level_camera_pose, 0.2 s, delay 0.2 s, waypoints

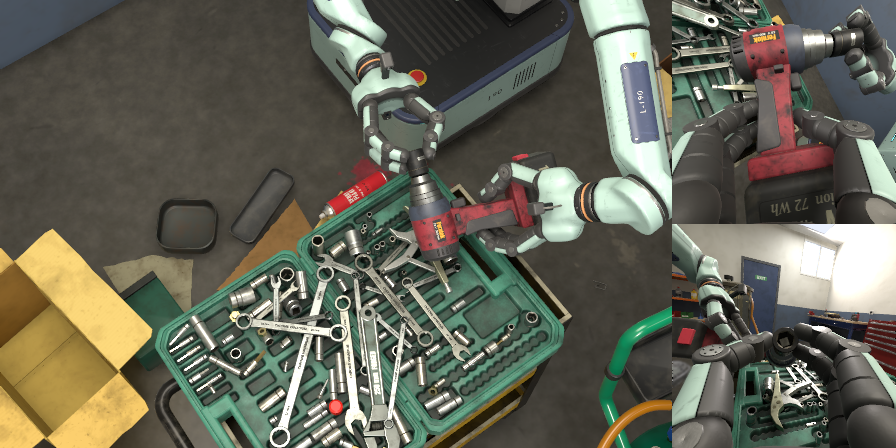R 75 1422 773, 32 -18 -93, -95 -6 -31, 23, tips 0 -24 175, 15 21 178, -15 22 178. L 200 1477 697, -71 66 26, -13 -49 86, 36, tips 0 21 175, 15 -38 179, -15 -37 179. Camera 2329, -3 91 42, 100 3 0
R519855443532482407405494469023t500500500i500500500m500500500 L550869424429566526487451586036t500500500i500500500m500500500

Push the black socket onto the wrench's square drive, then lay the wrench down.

R520856444532482407405495468008t500531485i500473489m500474490 L551868422430568520478452585021t500475487i500536490m500533489
